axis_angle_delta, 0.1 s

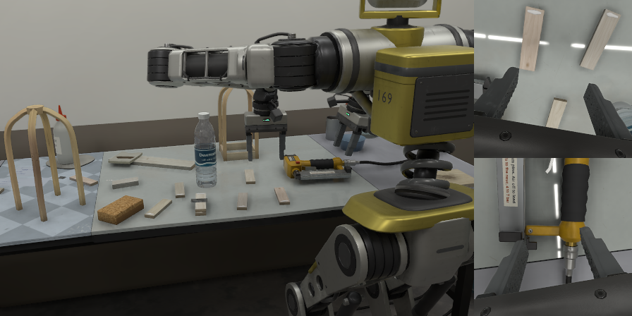R 429 -118 88, 13 24 -96, 99 4 14, 60. L 347 167 120, -1 -1 -100, 24 97 -1, 75. Base. Camera -802 590 539, 91 -27 -33, -29 -96 -2

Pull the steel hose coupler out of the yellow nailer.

right position: 1.5 -3.7 -1.8; rotation: 0.32 0.10 -0.94 12.2
left position: 1.6 -4.3 -0.5; rotation: -0.10 0.09 0.99 18.2
